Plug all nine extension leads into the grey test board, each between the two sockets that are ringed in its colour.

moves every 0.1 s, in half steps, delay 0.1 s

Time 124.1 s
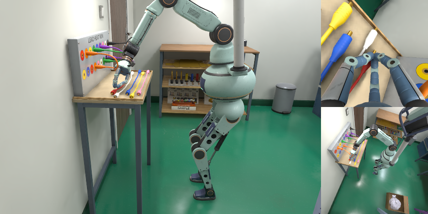C522 R442597573473568432407463501000t500491648i504502648m492505649e510484621

Rt500508498i496497497m507496497
R500500500500500500500t500513493i484490490m516491490
Rt500522486i473483478m528484478
R500500500t500530478i464478466m536479466
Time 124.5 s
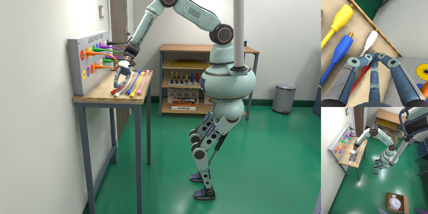C522 R442597573472568432407463501000t500493648i504504649m493504649e510484621

Rt500529479m536480467
Rt500528480
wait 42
R519500494
R540500488
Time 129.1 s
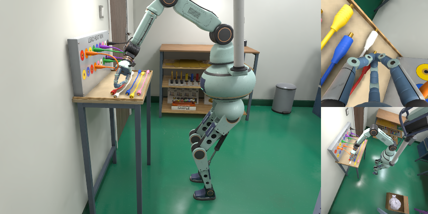C522 R442597573472567432407463501000t500495647i503504648m493503648e510484621

R549500487
R548500485
R546500486
R550500486
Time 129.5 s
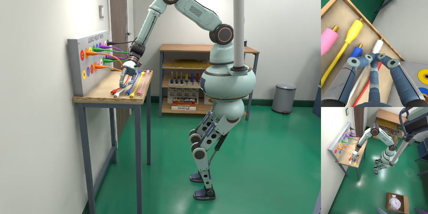C522 R451597570472567432407463501000t500495647i503504648m493503648e513480619

R567498484
R580496485t500527481i466478467m535481468
R571492499499500498500t500517488i477485479m525487479
R554486521t500496496i500498493m503499493
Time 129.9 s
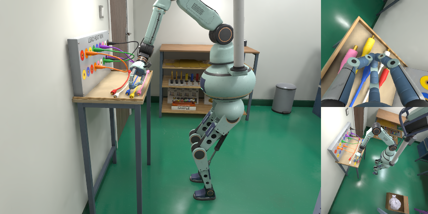C522 R463597567472568432407463501000t500495647i503504648m493503648e518474617

R539476553500500496500t500481499i517508498m486509498
R527468577500502496500t500480500i519510500m483510500
R514462594i517510502m485509502
R501460599499502498500
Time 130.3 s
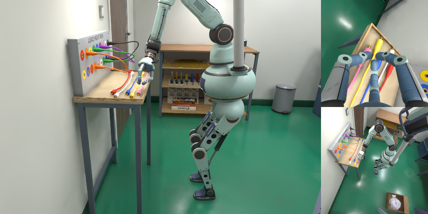C522 R475591577473568432406465502019t500480646i514508646m485508646e523467623

R485460590t500499500m497502500
R471464577501498502500i501500500m500501500
R457470559502496504500
R455476542502496504500
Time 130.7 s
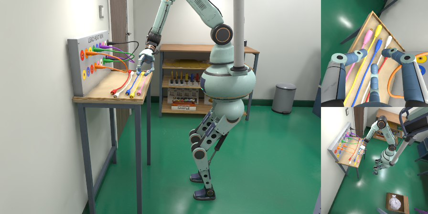C522 R473583596472568432407465503037t500474647i523513647m477513647e528462634

R472486522
R490496506
hold
hold
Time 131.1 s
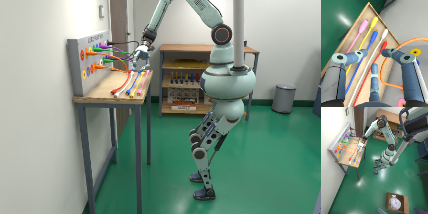C522 R466580602473568432407463501036t500474646i523513647m478513647e528462637

R512494465497504499500i499499500m501499500
R521488429497508497500t500505499i493496498m506496498
R522486400497512499500t500501500i499500500m501499500
R517486387496512500500t500506498i492496497m508496497
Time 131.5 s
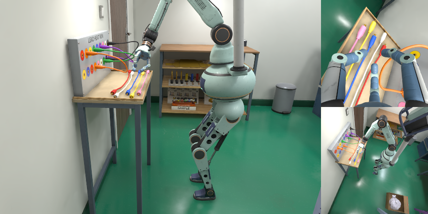C522 R468578594471567432407464504034t500475646i521512647m479512647e530460633

R503490386494510500500t500499501i502501501m498501501
R491496398494506502500
R477506427497504503500
R464516459498504505500t500499500
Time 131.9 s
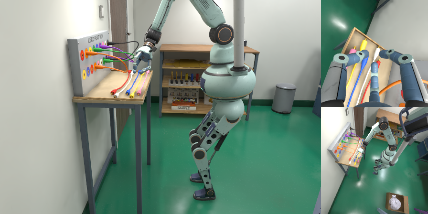C522 R469576570466565432408464512029t500477646i519511646m481511646e532459621

R448532493
R438544519
R442546528
R451540529
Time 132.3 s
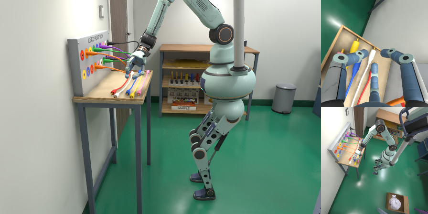C522 R459583567463563432408462514032t500476647i521512647m479512647e524467618

R459534526
R464530523
R464530523
R464530523m500501500
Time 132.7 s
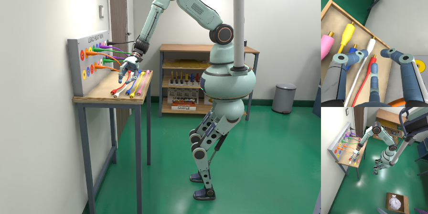C522 R449591573464563432409462514032t500476646i521512647m479512647e516475621

R462532524
R464530523
R477518514
Rm499500499
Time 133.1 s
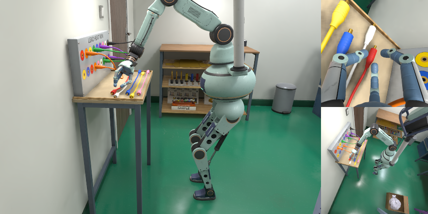C522 R442597578463563432409462514032t500476646i521512647m479512647e511483624

hold
hold
R485510489498502501500
R472520479
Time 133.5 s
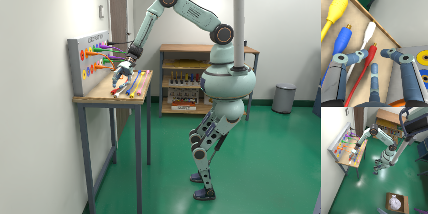C522 R441598578463563432409462514032t500476646i521512647m479512646e510484624

R475526482m499501501
R488524492
R497524497
R497522499
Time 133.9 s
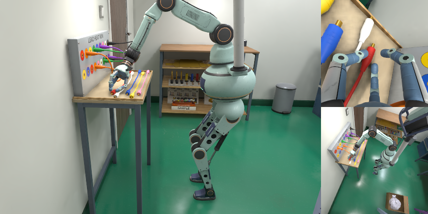C522 R436603575463563432409462515033t500476646i521512647m479513646e507490622

R498514501m500499500
hold
Rt500498501
hold
Ri495497500m503496500
R498510501
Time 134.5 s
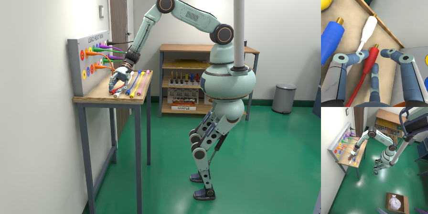C522 R436605575462563432409462515031t500477646i521512647m480513646e506492622

R498512501i495497500m503497500
R498512501i495497499m504497500
R496514502t500501500i495497498m504497498
R496514502t500507498i489494494m511492494
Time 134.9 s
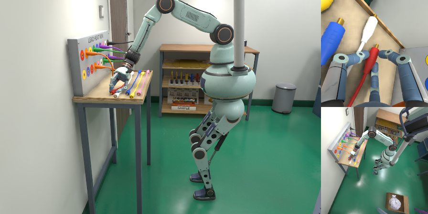C522 R436605574463562431409462515024t500479645i516509647m483511647e506492622

Rt500512496i483491490m517489490
Rt500512495i483490489m517488489
R496508502
R500492504m516488490
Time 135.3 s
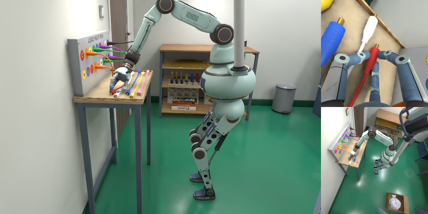C522 R436605574463562431409462515019t500481645i514508646m486511646e506493622

R506472509t500512495
R518460517
R526464522t500508497i493496496m510492494
R517480515t500509497i492496496m512492494
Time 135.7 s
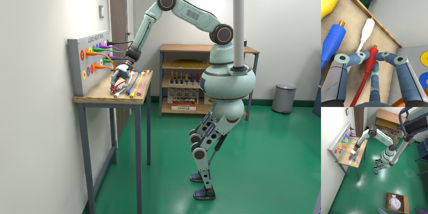C522 R438601576462563432409462515015t500480645i509505643m486510645e508487623

R505492507t500511496i490495495m514491493
Rt500510496i492496496m512492494
R500500500
hold
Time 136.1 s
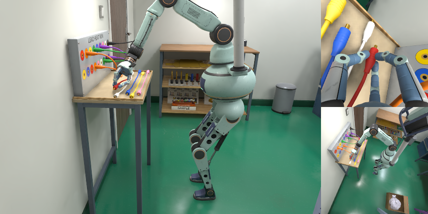C522 R440598578462563432409462515016t500479646i509504644m486509646e510484624

R504500500t500512495i489495494m514490492
R520492496t500517492i484491490m520487487
R537484489t500518492i483491489m521486486
R546480486t500519490i481490487m523485484
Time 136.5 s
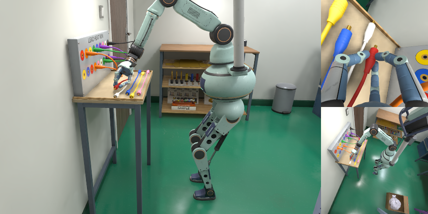C522 R442597578462563432409461515015t500480646i509504644m486509646e511483624

R549480487t500522489i479488484m526484482
R550478486t500524487i476487481m528482478
R555474482t500525486i475486480m529481477
R554466478497506499500i475486479
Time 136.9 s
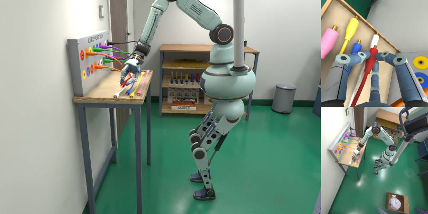C522 R453593575462563432409461515014t500481646i508505644m487510646e516475622

R545458473493514499500
R521448468486526497500
R496442465481536497500
R478444466481540497500
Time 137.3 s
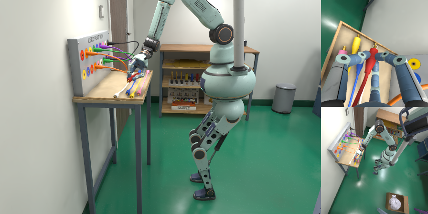C522 R461585570457560433410463524014t500481646i508505644m487510646e524466618

R468448470482544499500
R463454472482546499500
R459458474482546499500
R455460475483546500500
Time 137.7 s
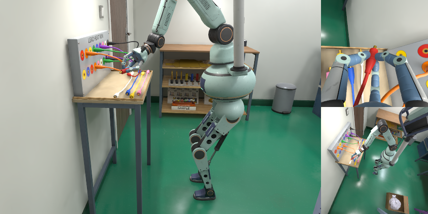C522 R454571562436551443425471559014t500481646i508505644m487510646e531461612

R452462478485546500500
R448464484485546500500
R446466490485546500500
R445468497486548502500
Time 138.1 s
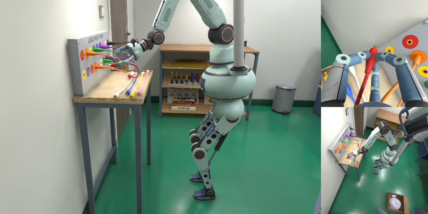C522 R443563558420546462449480584014t500481646i508505644m487510646e534460606

R444468506486548502500
R441472520486548502500
R439478529487546501500
R434484529491536499500
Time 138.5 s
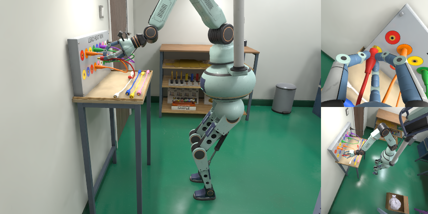C522 R431556560410543487482491598014t500481646i508505644m488510646e534463600

R437490521496524500500
R461494511498512501500
R487498505
hold
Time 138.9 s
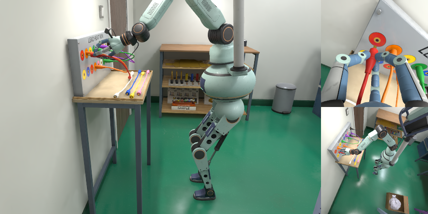C522 R419554565410543503501495600014t500481645i508505644m488510646e530467598

hold
hold
R484500498501502497500
R472502496500506496500
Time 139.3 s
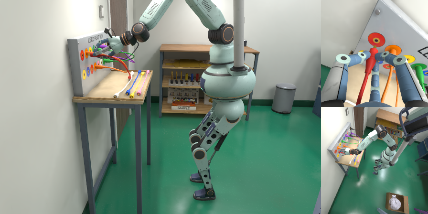C522 R419554565409542503501495600014t500481645i508505644m488510646e530467598

R474504495500506494500
R481500497
R487500499499502498500
R489502500
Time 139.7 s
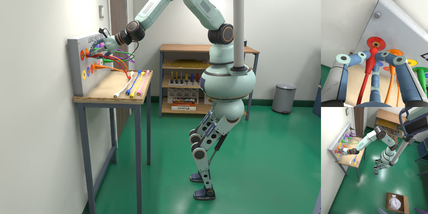C522 R414554565411545506504495600014t500481645i508505644m488510646e527470597

R490502502
R490504502
R490504502
R487502501
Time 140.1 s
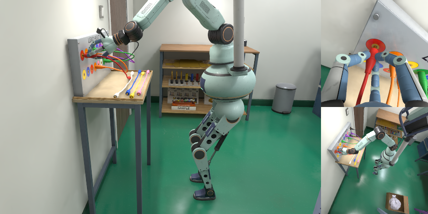C522 R411555565411546506505495600014t500481645i508505644m487510646e526472597

R485502500
R487502501
R491502499
hold
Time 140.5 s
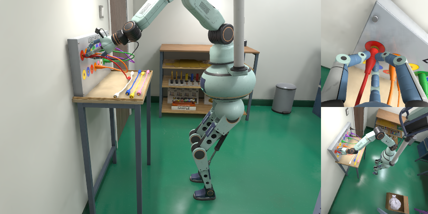C522 R410554565411545506505495600014t500481645i508505644m487510646e525473597

hold
hold
R486502502
R479504502
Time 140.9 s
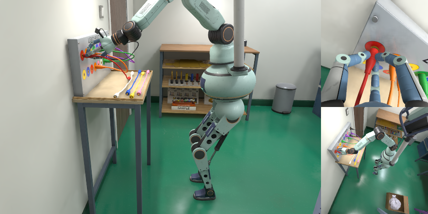C522 R410554565411545506505495600014t500481645i508505644m487510646e525473597

R476504503
R475504502
R477506501
R475506502
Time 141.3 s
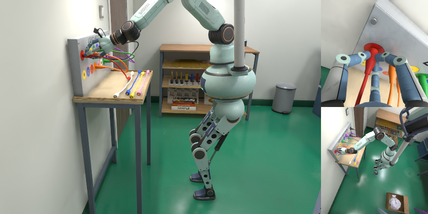C522 R408554565411546506504495600013t500482645i507505643m487510646e524474597

R475508502
R475508502
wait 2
R487504501500500500500t500512495i488492492m516489491
R500500500t500499500i500500501m501500500
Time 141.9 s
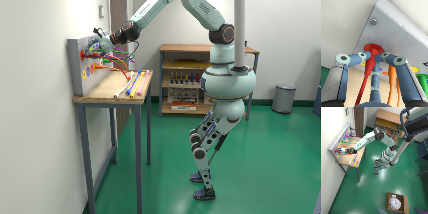C522 R408554565411546506504495600013t500482645i507505643m487510646e524474597

Rt500498500i502501500m498501500
R499494503t500496500i503502500m497501500
R511474517t500493500i511506501m493502500
R529452534498502501500t500492501i513506503m492502500
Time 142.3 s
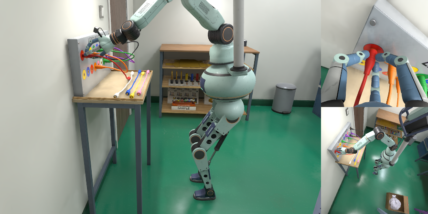C522 R408553566411546506504495600019t500478645i509507643m484512646e525473597

R546444538489514500500t500495501i511505503
R555448534480528499500t500500501i507503502m496500500
R557464524472540501500i504502501
R560480521464550502500
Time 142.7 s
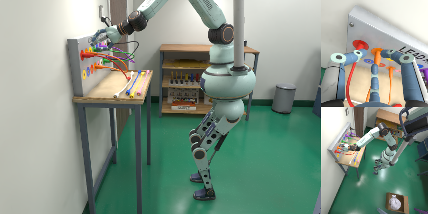C522 R418542573412546513518506598036t500473646i521512646m477514646e533463602

R561496523462554502500
R560508530463556504500
R558520537464556506500t500506498i493495497m508496497
R557528539464556508500t500501500i499499500m502499500
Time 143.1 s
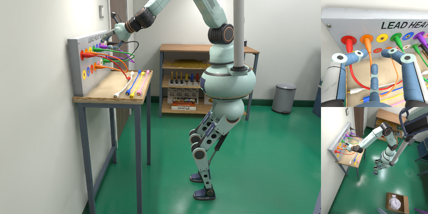C522 R432541579420550533553533579036t500474646i522513646m477513646e539459601

R557534544464558508500t500508497i490494496m510494496
R556540546465558510500t500498501i503502502m498501502
R554542547468556511500
R552544548468556511500
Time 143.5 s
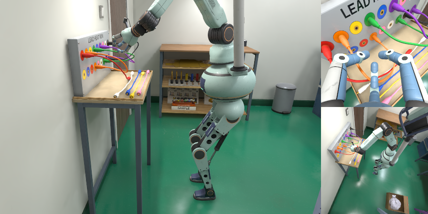C522 R444549589433555550574554540025t500478645i517510645m482510645e540459600

R552548552469558513500
R548550554471558514500
R546552555471558514500
R543552554473558513500
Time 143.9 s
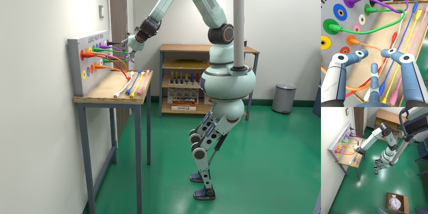C522 R456560601451562561575566492033t500476646i521512647m479512647e538460600

R542554556474558515500
R541556559474558517500
R535556559477556518500
R531560561477558518500
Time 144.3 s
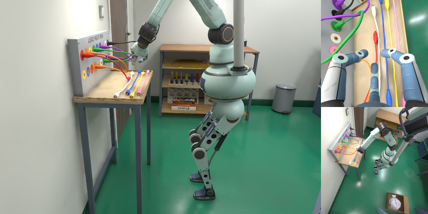C522 R466572614471570565553568450033t500475646i522512647m479512647e534462603

R521564563480558519500
R506564562482554518500
R482558552486540512500
R459548543490524508500
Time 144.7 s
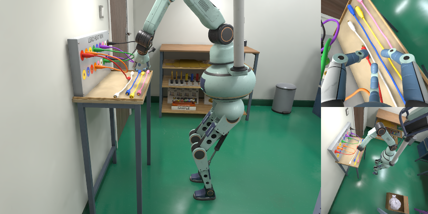C522 R469586628487577563517564425033t500475646i522512647m479512647e527467607

R437540532495510504500
R423536527
R427530521
R440524516
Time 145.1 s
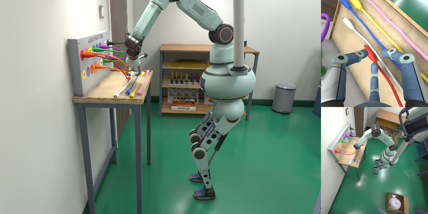C522 R455595635490578561510562422033t500475646i522512647m479512647e517477611

R467514509
hold
R500498500
hold
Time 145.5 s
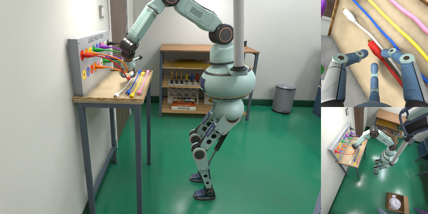C522 R449597636490578561510562422033t500475646i522512647m479512647e512483612

hold
hold
R494510517500502500500
R492518533498504501500
R492522529
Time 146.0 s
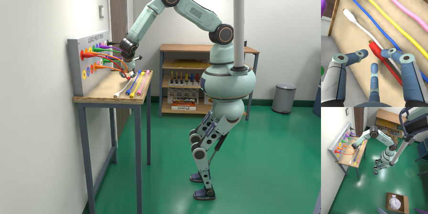C522 R449599639490578561509562422033t500475646i522512647m479512647e512484613

R495522515500502500500
R498522505
R500520500
R500512500
